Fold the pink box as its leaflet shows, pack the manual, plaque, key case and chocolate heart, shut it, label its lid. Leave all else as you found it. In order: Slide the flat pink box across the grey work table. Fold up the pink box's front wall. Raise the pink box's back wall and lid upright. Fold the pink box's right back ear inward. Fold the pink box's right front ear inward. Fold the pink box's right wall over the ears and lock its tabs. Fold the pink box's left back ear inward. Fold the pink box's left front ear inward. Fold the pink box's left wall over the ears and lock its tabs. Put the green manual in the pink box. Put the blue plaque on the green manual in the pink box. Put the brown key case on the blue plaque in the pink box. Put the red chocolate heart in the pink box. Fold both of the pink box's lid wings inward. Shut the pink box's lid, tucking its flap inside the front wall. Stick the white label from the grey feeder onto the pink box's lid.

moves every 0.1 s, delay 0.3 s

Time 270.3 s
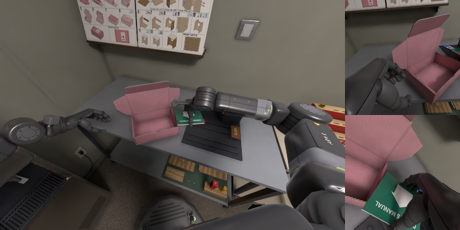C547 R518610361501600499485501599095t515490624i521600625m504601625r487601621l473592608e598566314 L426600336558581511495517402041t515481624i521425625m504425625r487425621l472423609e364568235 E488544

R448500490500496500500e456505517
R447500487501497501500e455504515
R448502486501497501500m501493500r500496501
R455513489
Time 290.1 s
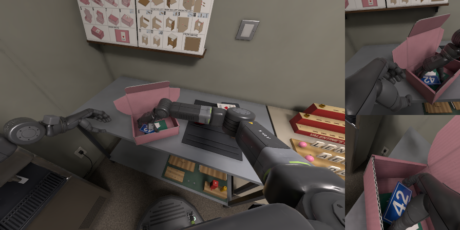C547 R466637357499600500408499538096t515487622i524606624m506606625r490540565l478539558e563581323 L426600336558581511495517402041t515481624i521425625m504425625r487425621l472423609e364567235 E488544

R502470499e505484505
R506457494e510477507
R513451490
R523452490
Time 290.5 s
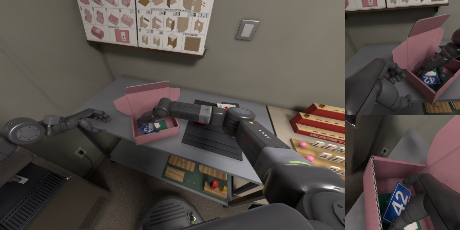C547 R466633357499600500408499538096t515487622i524606624m506606625r490541566l478539559e563578324 L426600335558581511495517402041t515481624i521425625m504425625r487425621l472423609e364567235 E488544

R534459495
R545474504
R552488511
R555496516
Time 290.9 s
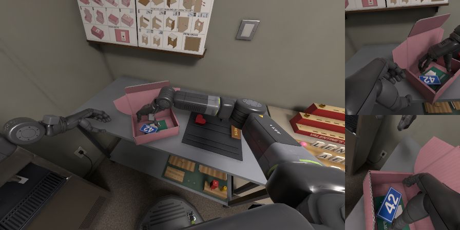C547 R472615354499600501408499538096t515487622i524606624m506606625r490541566l478539559e573569325 L426600335558581511495517402041t515481624i521425625m504425625r487425621l472423609e364567235 E488544

R556498516e540494484
R556498516
R556498514500499500500
R556499510
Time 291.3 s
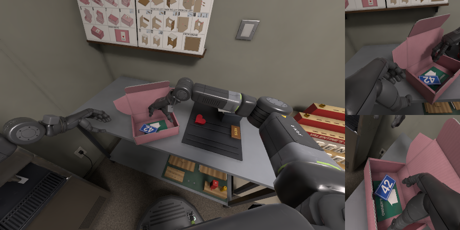C547 R491611358499600501408499538096t515487622i524606624m506606625r490541566l478539559e588567320 L426600335558581511495517402041t515481624i521425625m504425625r487425621l472423609e364567235 E488544

R557498505
R557498497499499499500
R557498491
R556498488
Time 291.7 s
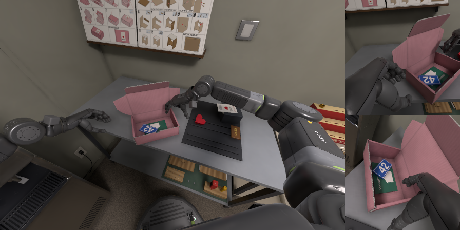C547 R513610363499600501407499538096t515487622i524606624m506606625r490541566l478539559e602566311 L426600336558581511495517402041t515481624i521425625m504425625r487425621l472423609e364567235 E488544

R556498487500499500500e534489465
R556498487e531486465
R556498487
R556498487
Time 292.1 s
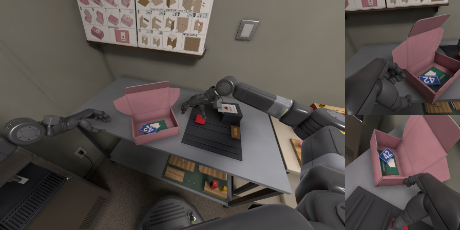C547 R535610360500600500407500537096t515487622i524606624m506606625r490541566l478539559e616563299 L426600336558581511495517402041t515481624i521425625m504425625r487425621l472423609e364567235 E488544

R555498487500499499500
R555498487
R555498487499499500500
R556499487499499500500
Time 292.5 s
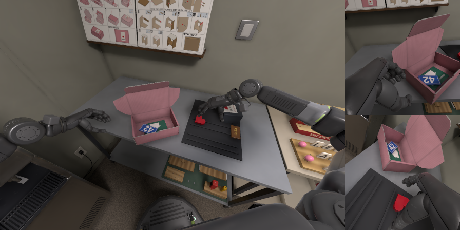C547 R557609355500600500407499536096t515487622i524606624m506606625r490541566l478539559e626558284 L426600336558581511495517402041t515481624i521425625m504425625r487425621l472423609e364567235 E488544

R554500488
R550508489500499499500
R542519490
R526534493
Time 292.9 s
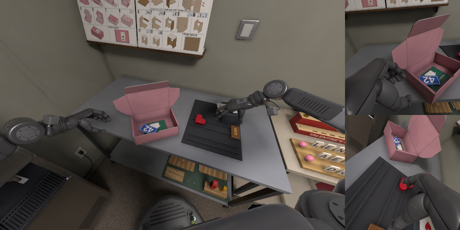C547 R578609350500600500406500534096t515487622i524606624m506606625r490541566l478539559e631553272 L426600336558581511495517402041t515481624i521425625m504425625r487425621l472423609e363567235 E488544

R511540497
R502530500
L499500500500500499500
hold
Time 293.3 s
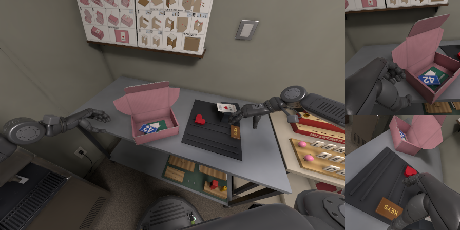C547 R593618346500600500406500534096t515487622i524606624m506606625r490541566l478539559e632552269 L426600336558581511495517402041t515481624i521425625m504425625r487425621l472423609e363567235 E488544

hold
L500499500
hold
hold
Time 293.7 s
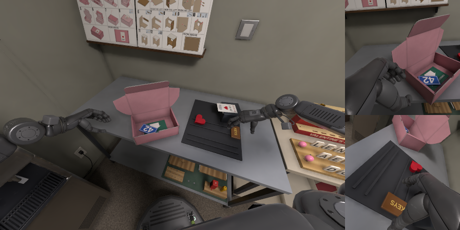C547 R593624346500600500406500534096t515487622i524606624m506606625r490541566l478539559e632552269 L426600335558581511495517402041t515481624i521425625m504425625r487425621l472423609e363567235 E488544

R498499501
hold
hold
hold
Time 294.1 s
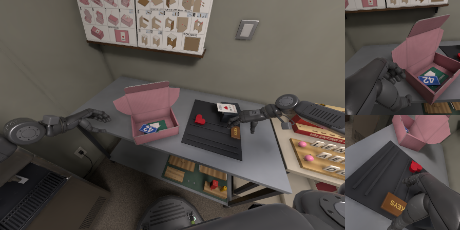C547 R593623346500600500406500534096t515487622i524606624m506606625r490541566l478539559e632552269 L426600336558581511495517402041t515481624i521425625m504425625r487425621l472423609e363567235 E488544

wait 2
Ri499500500r500496510l501500502
Ri498500500m499500500r499504534l501500523
Ri497500500m498500501r496541554l498521545
Rr498566544l491554543
Rr498561521l492560523
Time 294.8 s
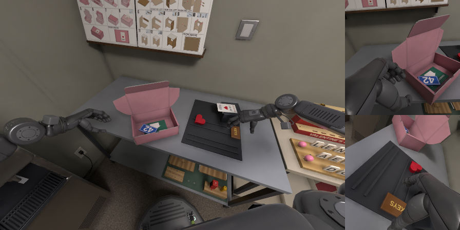C547 R593623346500600500406500534096t515487622i523606624m506606625r490538571l479538561e632553270 L426600336558581511495517402041t515481624i521425625m504425625r487425621l472423609e363567235 E488544

Rr499529503l494546499
Rr500512498l500518494
Rt500506502i500498501m500498500r500499499l501497501
R500502502t500509502i500495502m500495500r500498499
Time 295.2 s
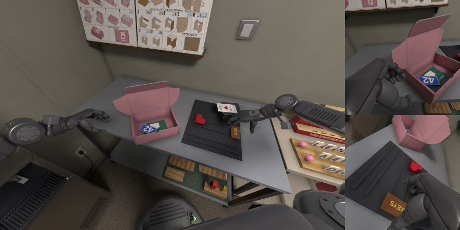C547 R593623346500600500406500534096t515487622i521606624m504607626r487602622l471596607e632553270 L426600336558581511495517402041t515481624i521425625m504425625r487425621l472423609e363567235 E488544

R500506504500499500500r500496500l500494502
R500509505i500495501m500496500r500495500l500494501
R500509506t500503500m500496500r500495500l500496500
R501508506t500503500m500496500r500495500l499498500
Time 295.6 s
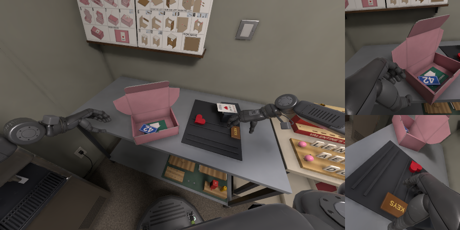C547 R593624347500600500406500533092t515496625i521602626m504603626r488601622l473590609e631553271 L426600336558581511495517402041t515481624i521425625m504425625r487425621l472423609e363567235 E488544

R501508505t500504500m500496500r500495500l499501499
R500508504t500503500m500496500r500495500l499503498
R500508504500499500500t500503500m500496500r500495500l499503498
R501507503t500503500i500509498m500496500r500495500l499507498
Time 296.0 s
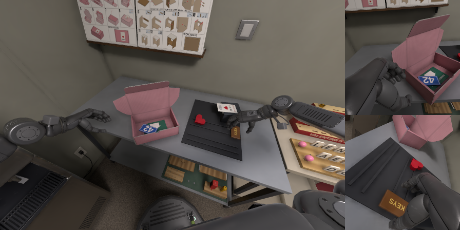C547 R593628349500600500406500533082t515499625i521595627m504598626r488595622l473582611e631555273 L426600336558581511495517402041t515481624i521425625m504425625r487425621l472423609e363567235 E488544

R500507501t500503500m500496500r500495500l499508498
R500506500t500503500m500496500r500495500
R499506500t500503500m500495500r500495500
R499505500t500503500m500495500r500495500
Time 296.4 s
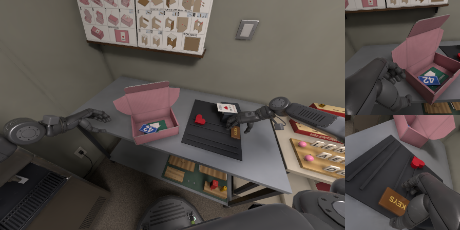C547 R594631350500600500405500532078t515503625i521600626m504593626r488589622l473585610e630557275 L426600336558581511495517402041t515481624i521425625m504425625r487425621l472423609e363567235 E488544

R499505500t500503500m500495500r500495500
R500505500t500503500m500495500r500495500
R500506500t500503500m499495500r500495500
Rm499495500r500495500
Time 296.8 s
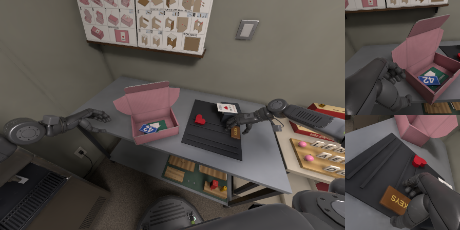C547 R594634351500600500405500532073t515506625i521602625m505587626r488583622l472590609e629558276 L426600336558581511495517402041t515481624i521425625m504425625r487425621l472423609e363567235 E488544

Rt500503500m500495500r500495500
Rm500495500r500495500
Rt500503500m500494500r500495500
Rt500503500m500494500r500495500
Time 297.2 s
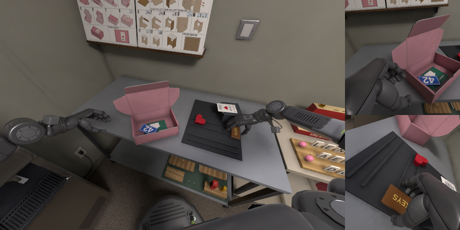C547 R594636351500600500405500532068t515509625i521602625m504581626r488577622l472590609e629559276 L426600336558581511495517402041t515481624i521425625m504425625r487425621l472423609e363567235 E488544

Rt500503500m500494500r500495500
Rt500503500m500494500r500498500
Rt500498500m500494500r500501500
Rt500502499i501500500m500499499r500512500
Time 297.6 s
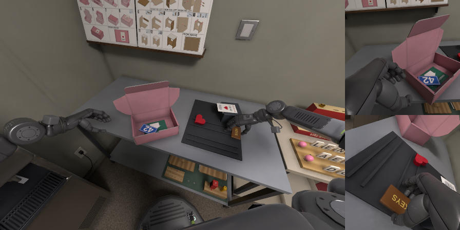C547 R594636351500600500405500532062t515512625i521602625m504574626r488572622l472590609e629559276 L426600336558581511495517402041t515481624i521425625m504425625r487425621l472423609e363567235 E488544

Rt500511498i500496501m500498498
Rt501521497i500492502m500497498
Rt501520498i500492502m500494499l500499500
Ri500495501m501489498r500497499
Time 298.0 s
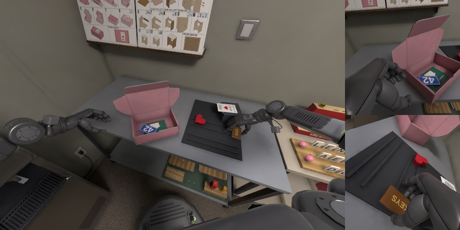C547 R594636351500600500405500532060t515512624i521600626m504573625r488580622l472590609e629559276 L426600336558581511495517402041t515481624i521425625m504425625r487425621l472423609e363567235 E488544

Rt499513498i500497500m501485496r500497500
Rm501484496l500499500
Rt498513498i500498500m501483496r500498500l500498501
Rr500497500
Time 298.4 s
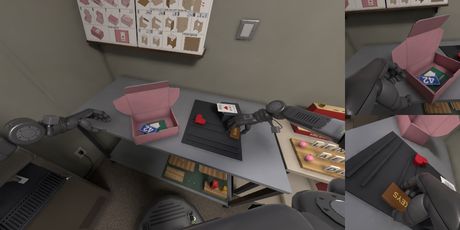C547 R594636351500600500405500532050t517519624i521591628m504577626r488580621l472589609e629559276 L426600336558581511495517402041t515481624i521425625m504425625r487425621l472423609e363567235 E488544

hold
Rt498515497m501485496r500499500l500501500
Rr500502500l500502499
hold
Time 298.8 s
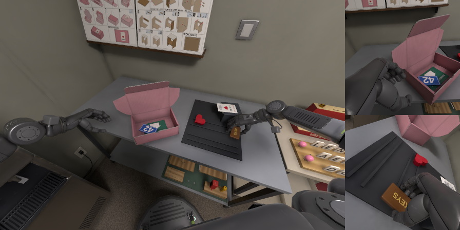C547 R594636351500600500405500532050t517517624i521589628m504576626r488577622l472587610e629559276 L426600336558581511495517402041t515481624i521425625m504425625r487425621l472423609e363567235 E488544

hold
Rt497515497r500499500
hold
hold
R499487496
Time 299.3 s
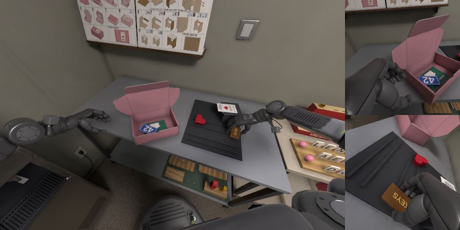C547 R594636351500600500405500532050t517518624i521589628m504576626r488579622l473586610e629559276 L426600336558581511495517402041t515481624i521425625m504425625r487425621l472423609e363567235 E488544

R498473493
R498460490
R497456489 L499499499
R493451493500502500500
